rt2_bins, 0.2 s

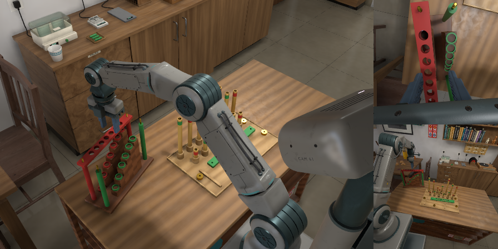R 687 49 273, 0 0 -100, -97 -25 0, 44. Base. Camera -96 516 1119, 49 -53 -69, -74 -68 0

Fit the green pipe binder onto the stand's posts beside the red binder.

0 104 103 124 127 129 125 153 128 128 128
